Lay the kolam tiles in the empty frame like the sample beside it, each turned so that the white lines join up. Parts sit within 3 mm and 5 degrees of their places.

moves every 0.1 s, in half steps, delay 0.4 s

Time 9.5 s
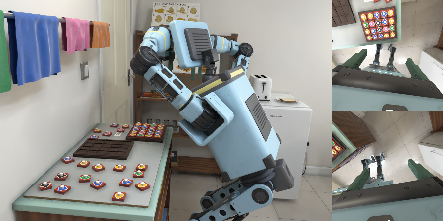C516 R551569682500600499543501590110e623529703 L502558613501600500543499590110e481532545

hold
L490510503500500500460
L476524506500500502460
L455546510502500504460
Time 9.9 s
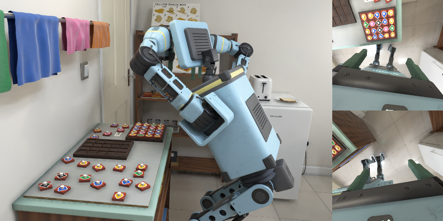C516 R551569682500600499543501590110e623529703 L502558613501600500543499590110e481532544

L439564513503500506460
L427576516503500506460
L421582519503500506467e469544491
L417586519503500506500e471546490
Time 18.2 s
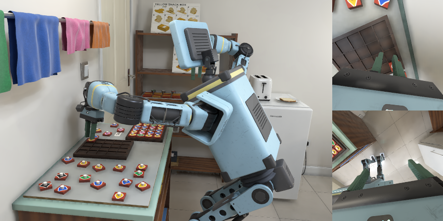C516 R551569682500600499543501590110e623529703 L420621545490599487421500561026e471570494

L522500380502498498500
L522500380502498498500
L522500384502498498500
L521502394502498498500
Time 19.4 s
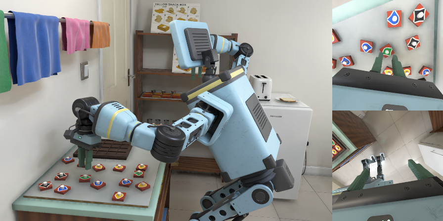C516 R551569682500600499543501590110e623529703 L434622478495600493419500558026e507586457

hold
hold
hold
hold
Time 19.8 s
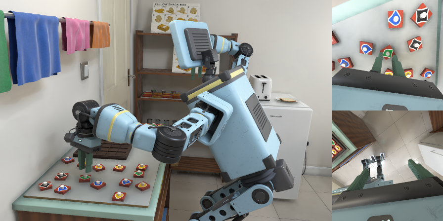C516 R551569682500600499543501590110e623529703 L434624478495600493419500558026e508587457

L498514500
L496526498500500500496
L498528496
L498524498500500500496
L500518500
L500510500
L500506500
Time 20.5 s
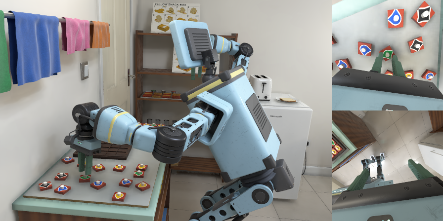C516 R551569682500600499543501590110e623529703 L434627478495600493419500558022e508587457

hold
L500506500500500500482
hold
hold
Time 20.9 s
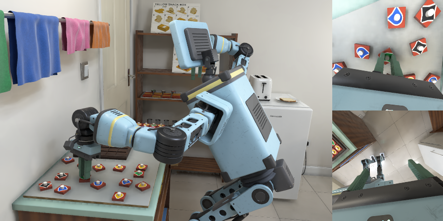C516 R551569682500600499543501590110e623529703 L434631477495600493419500558018e509587457

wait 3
L500490500500502500500
L498474502500506500500
L496454518500524500500
L491446541500542500500
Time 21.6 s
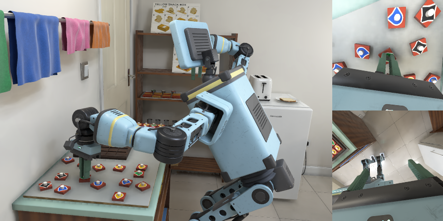C516 R551569682500600499543501590110e623529703 L434631477495600493419500558011e509587457

L487460561500552500500
L484482576500554500500
L483496580500552500500
L483498582500552500500
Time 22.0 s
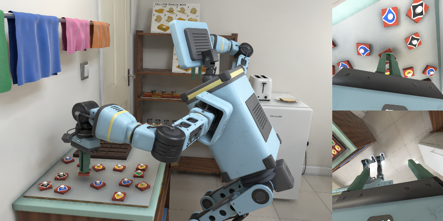C516 R551569682500600499543501590110e623529703 L433624480494600494427500569011e508586457

L483500582500552500500
Re500500502 L483500582500552500500e462478529
L483500582500552500500
L481498582502552500500
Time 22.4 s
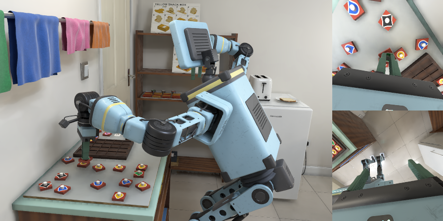C516 R551569682500600499543501590110e623529703 L429620497492600496460500592011e500583461

L483500582502552500500
L483498582500552502500
L483500580500552500500
L483500582500552500500
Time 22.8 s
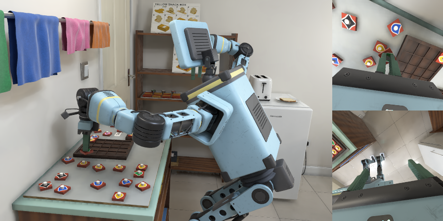C516 R551569682500600499543501590110e623529703 L425620515492600499500501600011e491579468

L481500582500552500500e462486551
L483502578500550500500e464484553
L486508567502544500500
L488514553502536502500
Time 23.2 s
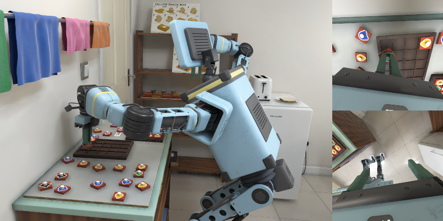C516 R551569682500600499543501590110e623529703 L421620533493600503539500592011e482576477

L492518529500522502500
L497516510
L500510500
hold
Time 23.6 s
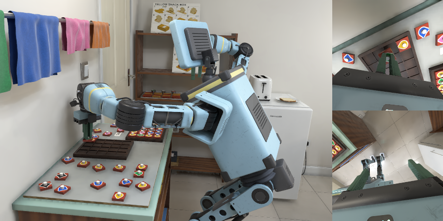C516 R551569682500600499543501590110e623529703 L417621549494600506569500572011e474573489

hold
hold
L502504502
L502510502500498500500
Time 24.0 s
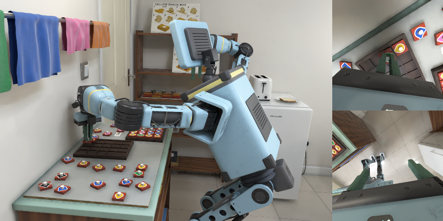C516 R551569682500600499543501590110e623529703 L417624552494600506574500568011e472575491

L500514502
L500514500
L500512500
L500510500
hold
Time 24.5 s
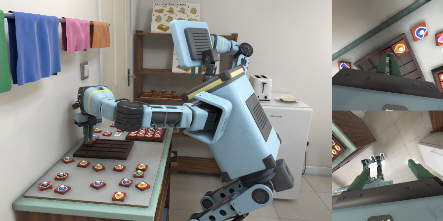C516 R551569682500600499543501590110e623529703 L417625552494600506573500568011e472575491

hold
hold
L500500500500500500510
L500500500500500500509
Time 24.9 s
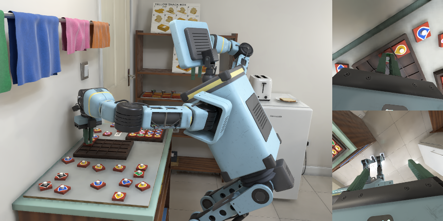C516 R551569682500600499543501590110e623529703 L417628552494600506573500568011e472576491

hold
hold
L500492500500500500506
L502476498
L506466473500496500500
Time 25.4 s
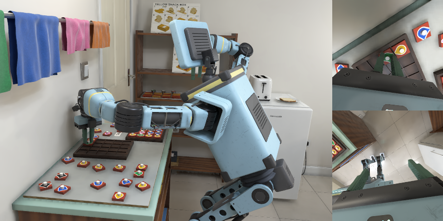C516 R551569682500600499543501590110e623529703 L417628552494600506573500568020e472576491

L510470431500490500500
L513480395500486500500e546502432
L517492376500486498500e554508427
L517498376500486498500
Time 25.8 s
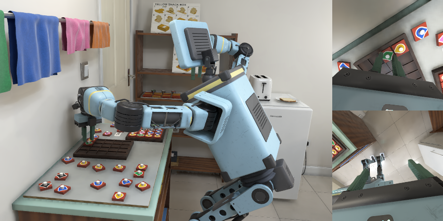C516 R551569682500600499543501590110e623529703 L417624551494600506573500569026e472575491

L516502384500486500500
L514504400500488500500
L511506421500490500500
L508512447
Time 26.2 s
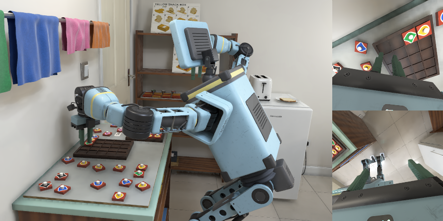C516 R551569682500600499543501590110e623529703 L421621528494600506565500576026e482576478

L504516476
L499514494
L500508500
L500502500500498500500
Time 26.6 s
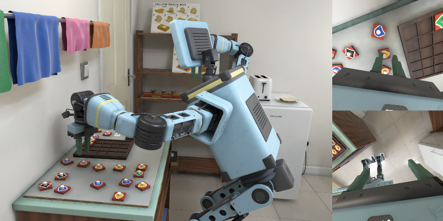C516 R551569682500600499543501590110e623529703 L424622508493600506559500581026e493580467

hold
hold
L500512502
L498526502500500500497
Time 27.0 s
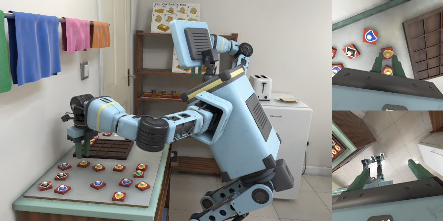C516 R551569682500600499543501590110e623529703 L424624506493600505559500581026e495582465

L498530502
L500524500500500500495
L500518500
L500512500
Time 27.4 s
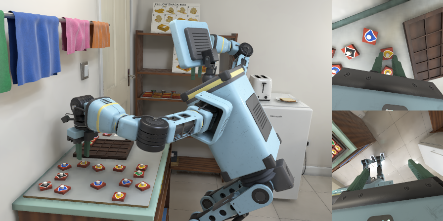C516 R551569682500600499543501590110e623529703 L424626506493600505558500581026e495582465

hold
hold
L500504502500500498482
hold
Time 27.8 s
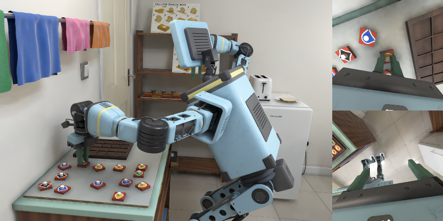C516 R551569682500600499543501590110e623529703 L424631506493600505558500581018e495583465

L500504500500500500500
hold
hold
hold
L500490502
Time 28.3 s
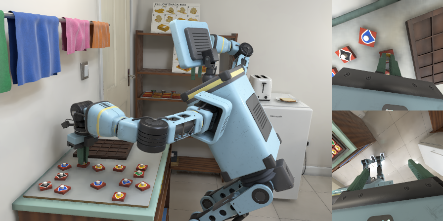C516 R551569682500600499543501590110e623529703 L424631506493600505558500581011e495583465

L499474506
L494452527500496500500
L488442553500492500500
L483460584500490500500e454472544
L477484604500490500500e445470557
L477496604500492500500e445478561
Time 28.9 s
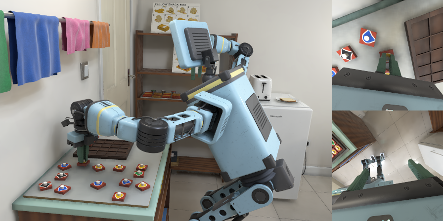C516 R551569682500600499543501590110e623529703 L424628507493600505558500581011e494582465

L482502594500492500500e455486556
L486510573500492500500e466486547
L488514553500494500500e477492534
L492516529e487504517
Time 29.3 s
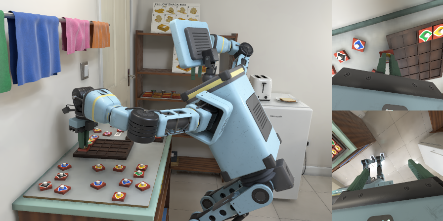C516 R551569682500600499543501590110e623529703 L420620524493600505552500585011e485577474

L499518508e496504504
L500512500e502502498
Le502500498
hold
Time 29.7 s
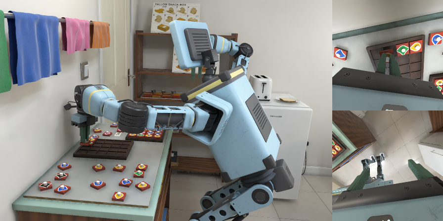C516 R551569682500600499543501590110e623529703 L416621540493600504547500588011e476574485

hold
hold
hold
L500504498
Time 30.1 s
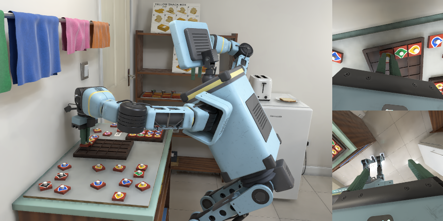C516 R551569682500600499543501590110e623529703 L416624542493600504547500588011e476575486

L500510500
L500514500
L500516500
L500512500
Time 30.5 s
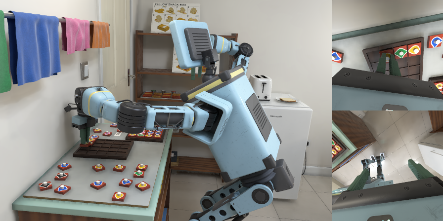C516 R551569682500600499543501590110e623529703 L416624542493600504547500588011e476575486

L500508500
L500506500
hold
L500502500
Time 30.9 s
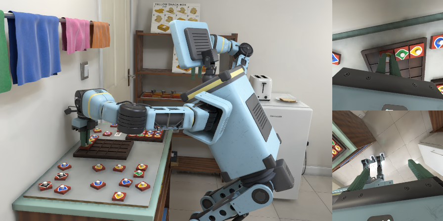C516 R551569682500600499543501590110e623529703 L416627541493600504547500588011e476576486

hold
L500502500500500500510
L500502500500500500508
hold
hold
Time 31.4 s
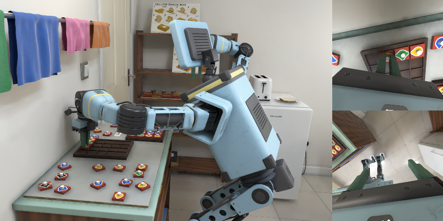C516 R551569682500600499543501590110e623529703 L416628541493600504547500588011e476576485

L500500500500500500507
L500488500
L503476494
L516468471
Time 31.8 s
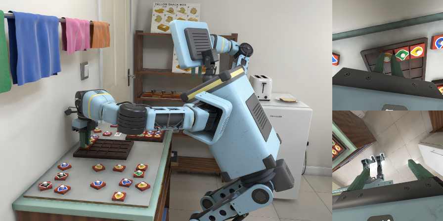C516 R551569682500600499543501590110e623529703 L416628542492600504547500588019e476576485

L533468441500498500500
L545480418500496500500
L552494405
L556500403500498500500
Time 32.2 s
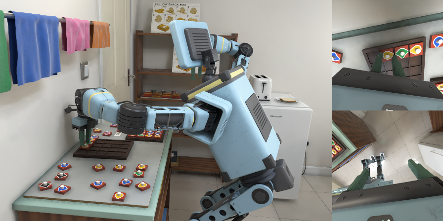C516 R551569682500600499543501590110e623529703 L417625540493600504547500588026e476575485

L554500405500498500500
L549502414
L544502426500498498500
L535506439
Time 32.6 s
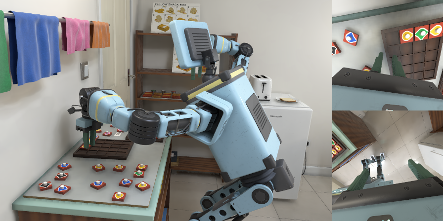C516 R551569682500600499543501590110e623529703 L427621522492600504545500589026e487578472

L524510456500498500500
L512516477
L503516494
L500510500
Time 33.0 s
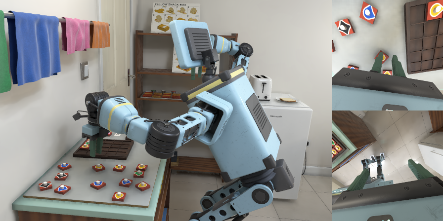C516 R551569682500600499543501590110e623529703 L438621504492600504544500590026e503584460

hold
hold
L500512502
L500524502500500500496
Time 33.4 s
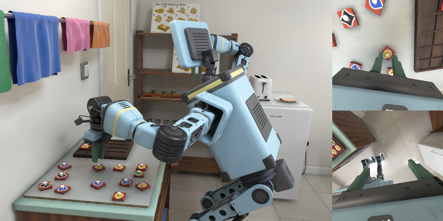C516 R551569682500600499543501590110e623529703 L441624499492600504543500590026e509586457

L500528500
L500526500500500500496
L500518500
L500510500
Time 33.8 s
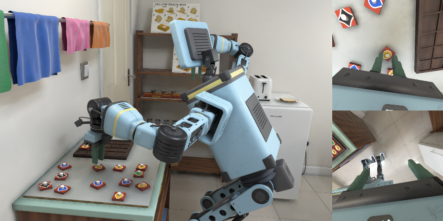C516 R551569682500600499543501590110e623529703 L441626500492600504543500590026e509586457

L500506500
hold
L500506500500500498482
hold
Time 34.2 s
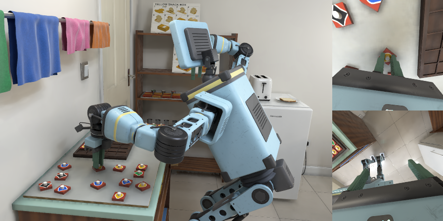C516 R551569682500600499543501590110e623529703 L441631499492600504543500590018e510587456

hold
hold
hold
hold
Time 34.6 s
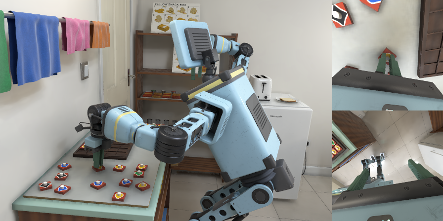C516 R551569682500600499543501590110e623529703 L441631499492600504543500590011e510587456

L500492500500498500500
L498476502500494500500
L487454517500480500500
L475444532500464500500
L460460552500454500500
L447482565500452500500
Re498500500 L442494571500450500500e428468552
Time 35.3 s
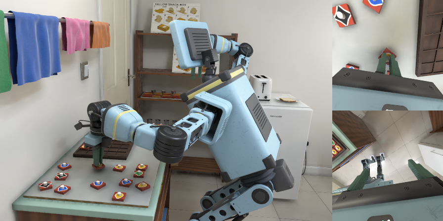C516 R551569682500600499543501590110e623529703 L440627500492600503539500592011e509587457

L442498573500450500500
L444498571500452502500
L448504567500456500500
L458510552500464500500
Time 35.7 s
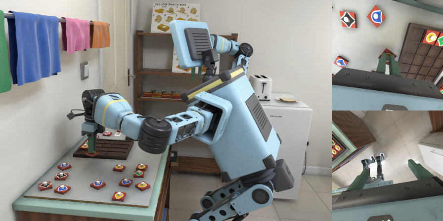C516 R551569682500600499543501590110e623529703 L430620512492600501506500600011e497582464

L471516537500472502500
L484516519500484502500
L495516506
hold
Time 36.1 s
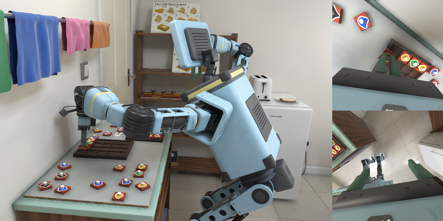C516 R551569682500600499543501590110e623529703 L418620527492600497471500596011e482576477

hold
hold
L500504500500498500500
L500510500
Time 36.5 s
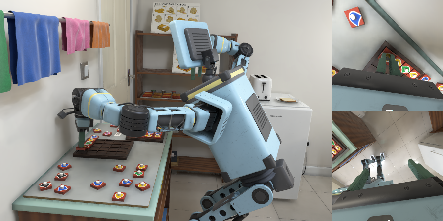C516 R551569682500600499543501590110e623529703 L415624531492600496462500592011e478576482

L500514500500498500500
L500516500
L500514500
L500510500
Le502494500
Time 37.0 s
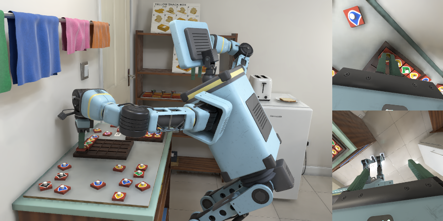C516 R551569682500600499543501590110e623529703 L415625531492600496461500592011e478577482

hold
hold
hold
L498502500500500500510
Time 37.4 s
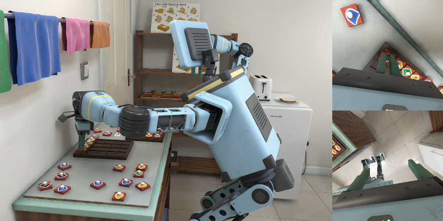C516 R551569682500600499543501590110e623529703 L415627530492600496460500592011e478577482

L498502500500500500508
hold
hold
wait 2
L500494502500500500508
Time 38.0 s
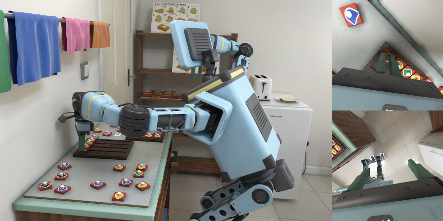C516 R551569682500600499543501590110e623529703 L415628530492600496460500592011e478577482

L500478502
L500466526500500502500
L500468566499500506500
L499480600497500506500
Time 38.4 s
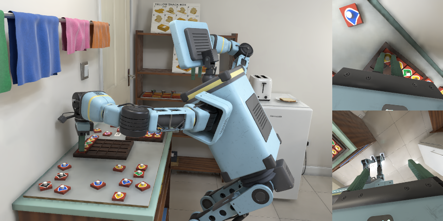C516 R551569682500600499543501590110e623529703 L415628530492600496460500592019e478577482

L498492621497498506500e458482578
L497498627497498508500e461482586
L499500627497500508500e464480595
L499500627497500508500
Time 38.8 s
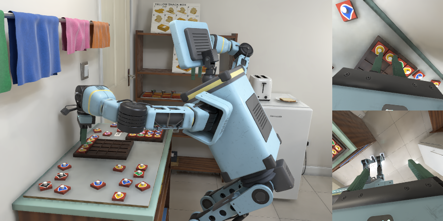C516 R551569682500600499543501590110e623529703 L415621540489599496460500592027e476574486

L499498627497498508500
L498500621497498508500
L498500613499500508500
L498502597499500506500e498494595
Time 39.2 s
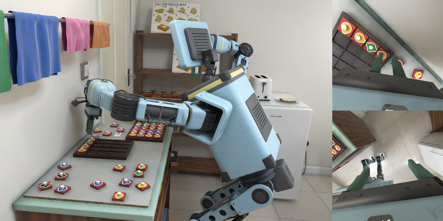C516 R551569682500600499543501590110e623529703 L414621568484598493460500592027e466570505

L499504578499500506500
L500508552
L500514522
L498514504
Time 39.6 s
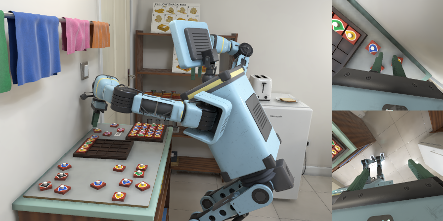C516 R551569682500600499543501590110e623529703 L414621594479597490459500591027e462569529

hold
L500502500
hold
hold
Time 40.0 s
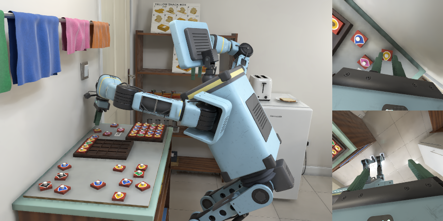C516 R551569682500600499543501590110e623529703 L413623604477597489459500591027e462570541

L500512498
L500524498500500500496
L500528498
L500526500500500500496
L500520500
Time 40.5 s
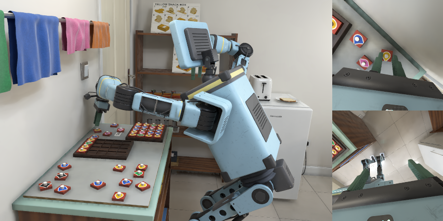C516 R551569682500600499543501590110e623529703 L413624604477597490459500591027e462570541

L500512500
hold
hold
L500504500500500500482
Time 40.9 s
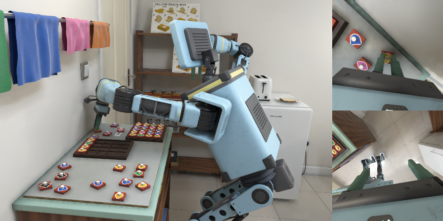C516 R551569682500600499543501590110e623529703 L413629603477597490459500591019e462573540

hold
hold
hold
hold
